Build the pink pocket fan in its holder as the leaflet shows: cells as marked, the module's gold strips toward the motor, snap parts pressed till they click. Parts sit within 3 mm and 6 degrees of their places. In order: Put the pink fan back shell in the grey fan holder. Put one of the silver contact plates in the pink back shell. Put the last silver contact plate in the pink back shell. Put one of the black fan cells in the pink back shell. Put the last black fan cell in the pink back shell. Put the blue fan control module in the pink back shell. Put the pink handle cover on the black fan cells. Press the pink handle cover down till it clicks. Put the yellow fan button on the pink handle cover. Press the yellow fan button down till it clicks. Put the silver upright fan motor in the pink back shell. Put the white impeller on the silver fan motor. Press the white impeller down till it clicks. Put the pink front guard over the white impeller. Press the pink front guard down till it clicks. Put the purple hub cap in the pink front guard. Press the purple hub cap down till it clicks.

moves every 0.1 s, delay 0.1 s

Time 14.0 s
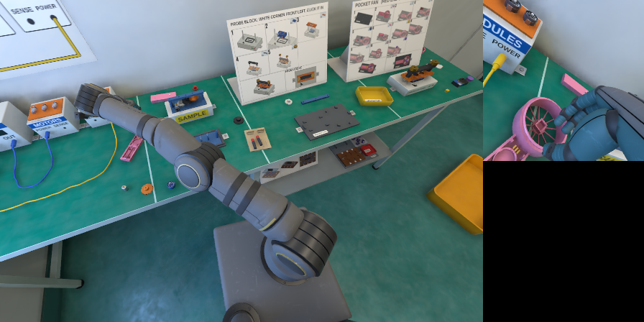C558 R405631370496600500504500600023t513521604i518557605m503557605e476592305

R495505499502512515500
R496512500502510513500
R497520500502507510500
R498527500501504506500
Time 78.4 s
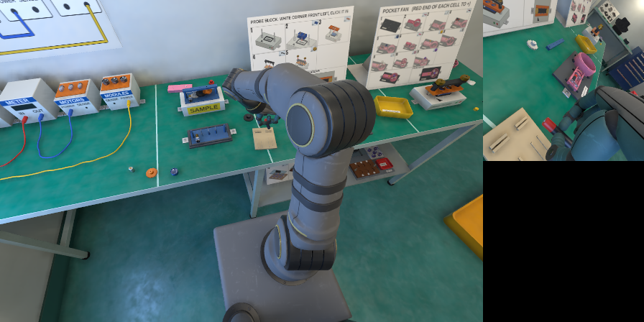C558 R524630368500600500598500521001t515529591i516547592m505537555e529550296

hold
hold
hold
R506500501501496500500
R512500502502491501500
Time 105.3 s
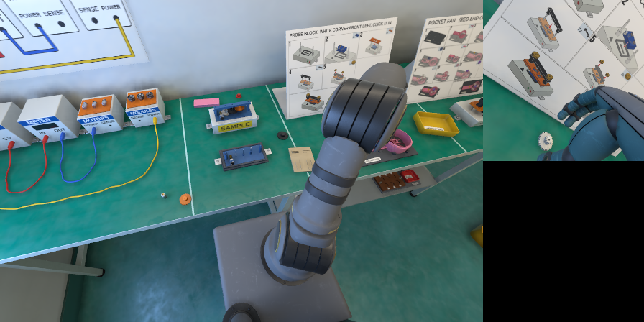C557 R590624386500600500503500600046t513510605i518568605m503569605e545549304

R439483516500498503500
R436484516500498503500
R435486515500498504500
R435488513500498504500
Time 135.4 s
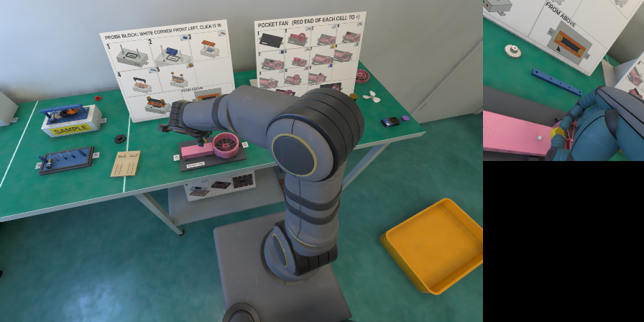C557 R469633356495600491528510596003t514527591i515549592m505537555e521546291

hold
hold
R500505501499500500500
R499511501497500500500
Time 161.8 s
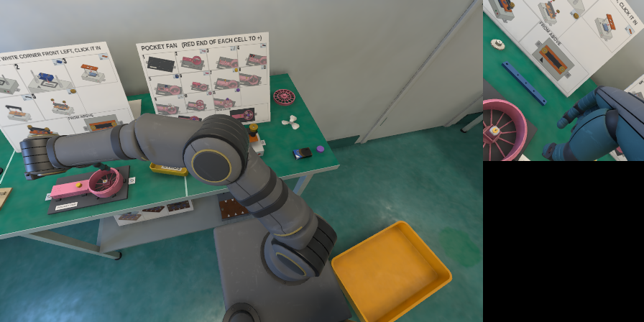C558 R407620327499600500480500598013t512521605i513558605m506536563e493561295

R556469526
R557471526499502499500
R558473527
R559476527500502499500
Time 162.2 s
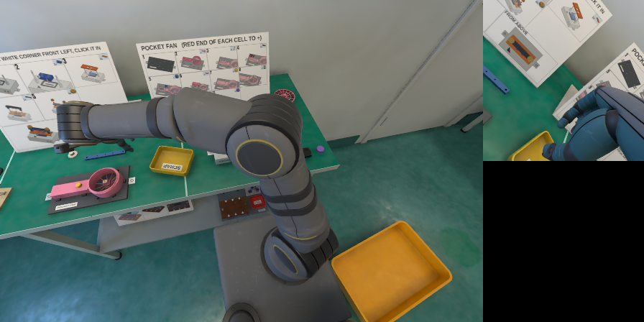C558 R426610335499600500482499598013t512521605i513558605m506536563e510550290

R560479527
R561483527500502499500
R562487528
R562491529499502499500
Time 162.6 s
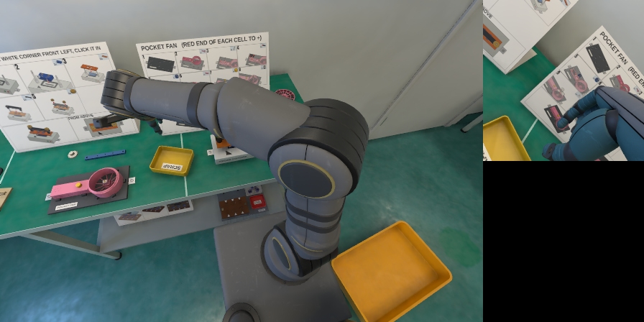C558 R447602345499600501484499599013t512521605i513558605m506536563e522545280

R562493529500502500500
R562496529500502500500
R563498529500502500500
R563501529
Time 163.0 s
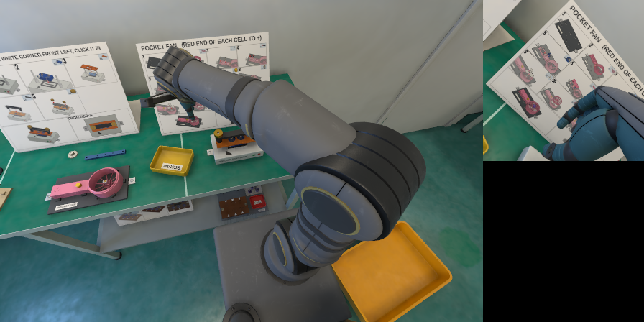C558 R468600354500600500486500599013t512521605i513558605m506536563e527543271

R562503529500502500500
R562506528500502499500
R562509528500502499500
R562512528500502499500
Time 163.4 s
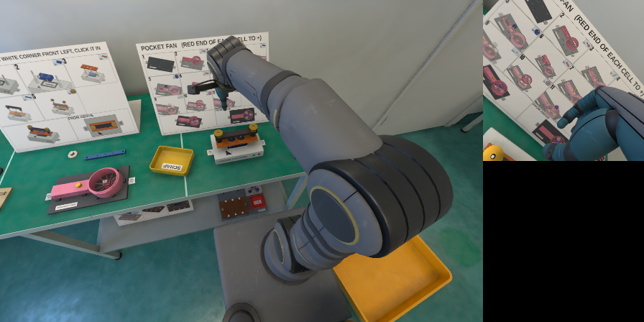C558 R490601364499600500488500599013t512521605i513558605m506536563e529543268

R561515528
R560520527500502500500
R559523527
R557526526500502500500
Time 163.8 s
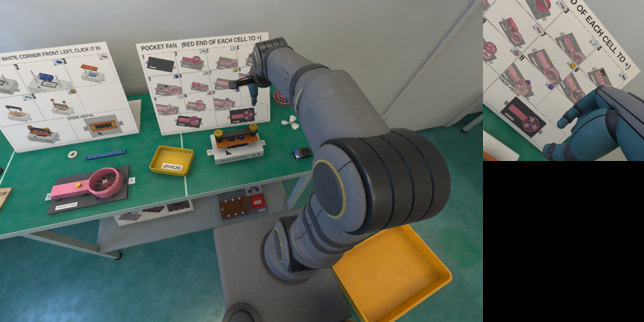C558 R511606374500600500490500599013t512521605i513558605m506536563e530543273

R556528526
R556530526501502500500
R555531525
R553530524501502499500
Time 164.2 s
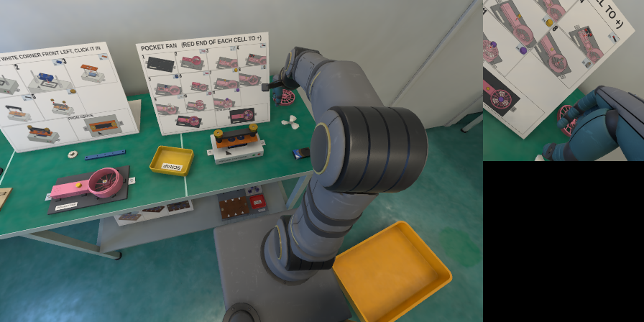C558 R530615383499600500491500600013t512521605i513558605m506536563e532544283

R548528522
R538522517500501499500
R527516512
R514508506
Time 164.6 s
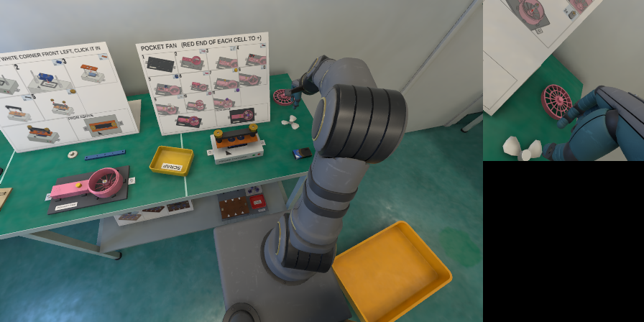C557 R550621390500600500492500600013t512521605i513558605m506536563e539543294

hold
hold
hold
hold
hold
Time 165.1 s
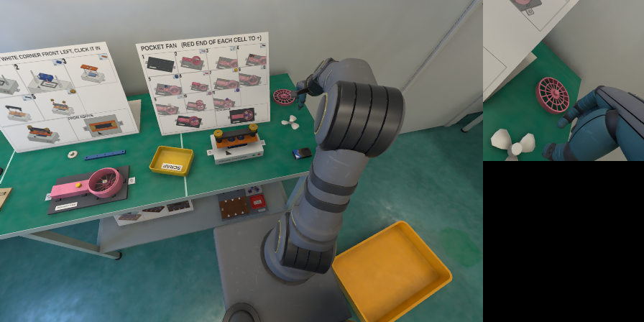C557 R553623391500600500493500600013t512521605i513558605m506536563e540545296

R499506499
R497513497
R495526494500501500500
R494535493
R495538494
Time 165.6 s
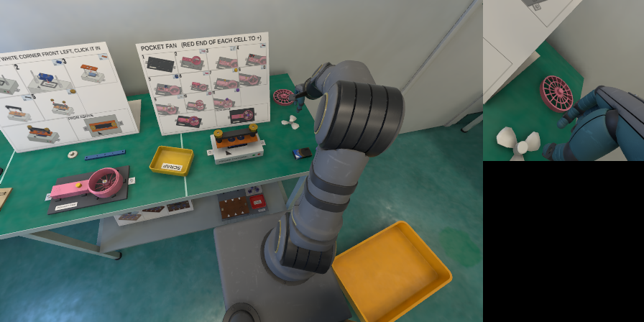C557 R552627390500600500493500600013t512521605i513558605m506536563e540545297

R497534497
R499525499
R500516500
R500508500
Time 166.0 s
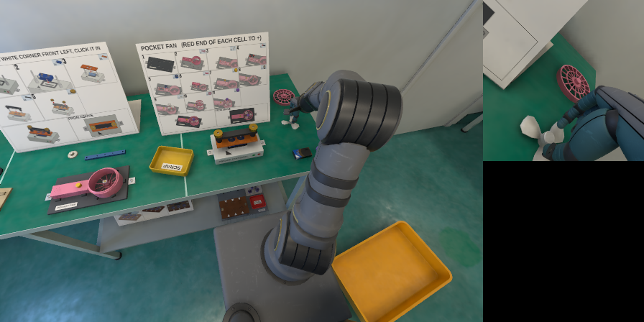C557 R551639389500600500493500600013t512521605i513558605m506536563e543547300

hold
hold
R500500500
hold
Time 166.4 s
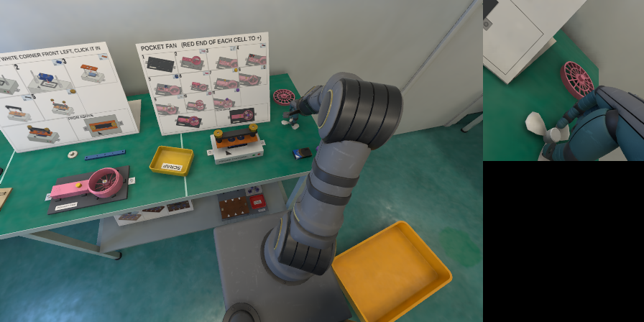C557 R551641389500600500493500600013t512521605i513558605m506536563e543547301

Rt500504500i500497500
Rt500506500i500495500
hold
Rt500505500i500495500
Rt500505500i500495500
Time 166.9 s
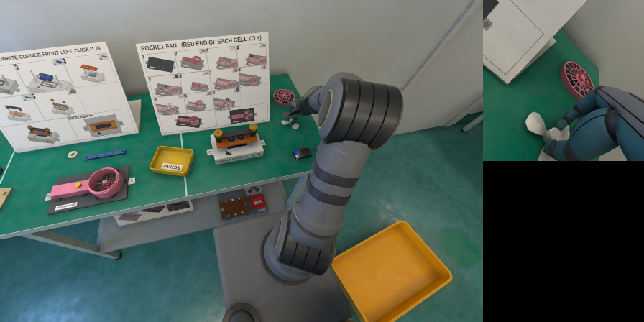C557 R551641389500600500493500600007t512526605i513555605m506536563e543547301

Rt500501500i500495500
Rt500503499i500497499
Rt501507498i501494498m500500498
R500500500t501509497i501493497m500500497
R500497500i501492498
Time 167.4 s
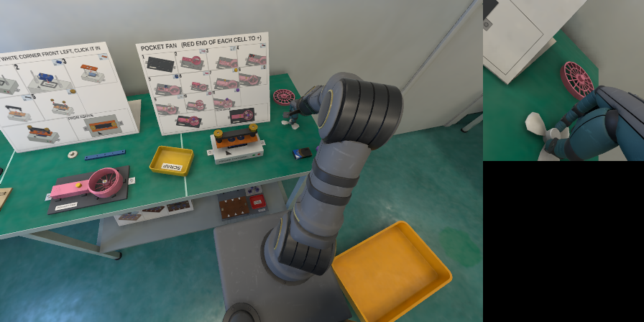C557 R551641389500600500493500600004t512527605i513552606m506536562e543547301

R500493500t501506499i501495499m500500497
R500483500t501505499m500500497
R500474500
R500465501
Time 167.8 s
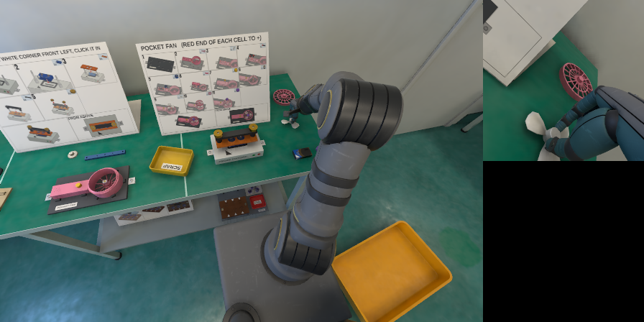C557 R551639389500600500493500600004t513528605i513552606m506536559e543547300

R500461501
R501466501
R500474500
R500486500
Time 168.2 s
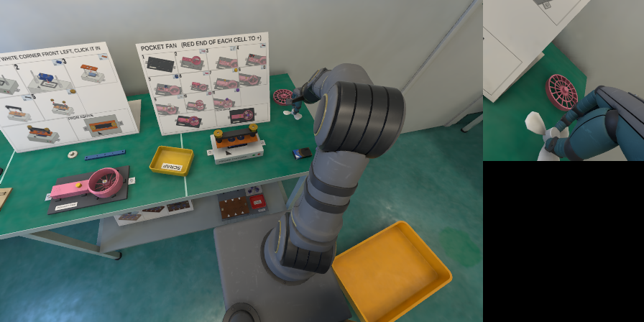C557 R551626389500600500493500600004t513528605i513552606m506536557e540544295

hold
hold
hold
R495495499500499501500
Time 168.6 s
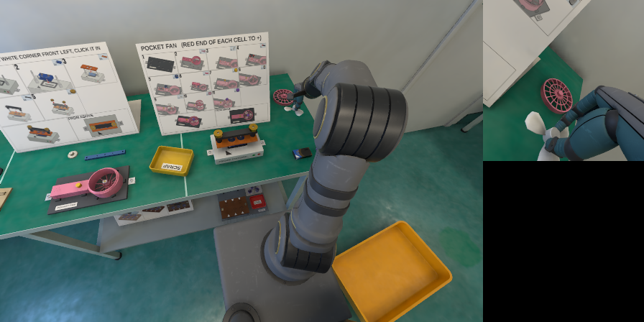C557 R551623389500600500493500600004t513528605i513552606m506536557e539543294

R487489497500498501500
R474478494500495500500
R462469492500492500500
R453461490500489500500
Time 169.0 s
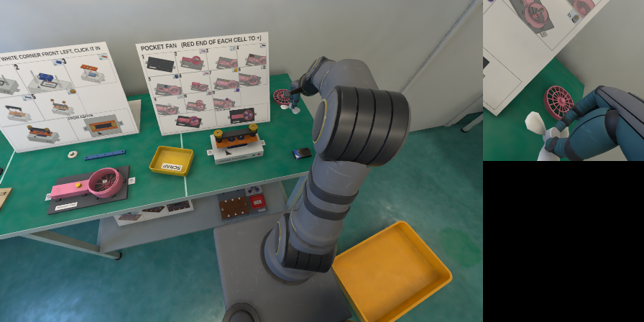C557 R545618387500600500490500599004t513528605i513552606m506536557e538542291

R447459488500488500500
R443461487500487500500
R440465487499487500500
R438471487499486500500t500506498i501494498
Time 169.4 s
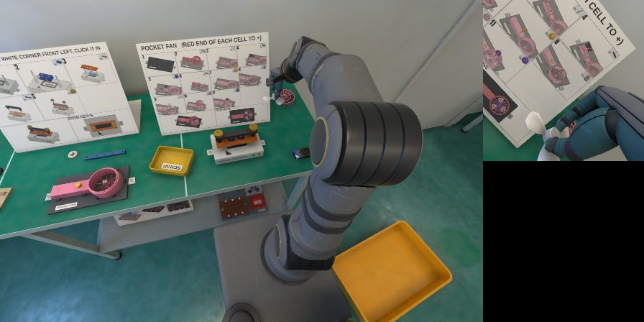C558 R524609384500600501476499597004t513528605i513552606m506536557e532545283

R436476487500486501500t500507498i501493498m500501499
R434482486500485501500m500501498
R433488486500485501500t501508498i501492498
R432494485500485500500m500500498
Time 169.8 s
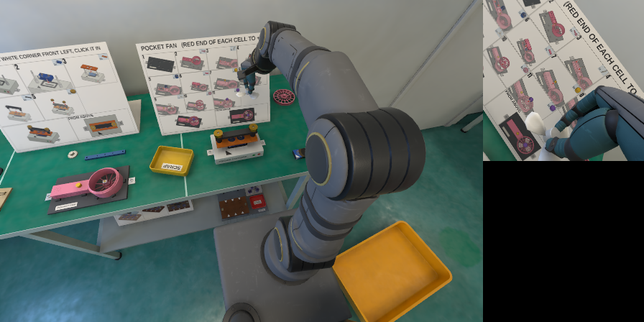C558 R502601379500600501460499592004t513528605i513552606m506537556e530544280

R432498484500485500500
R432499482500484501500t501507498i501493498
R433499479500484501500t501506498i501494498
R435500476500485501500m500500501
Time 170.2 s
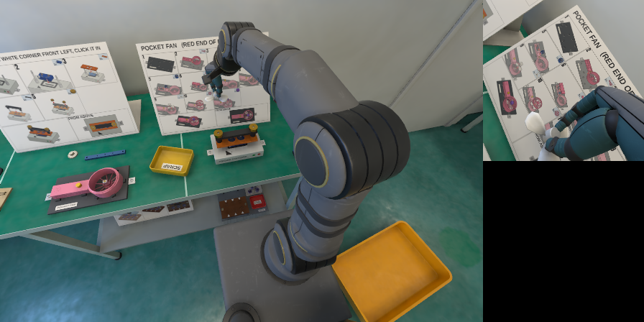C558 R478600373500600501444499583004t513528605i513552606m506537555e527544281

R436500473500485501500t500505499i500495499
R437500470500485501500
R438500467500485501500m500500501
R440501464500485500500
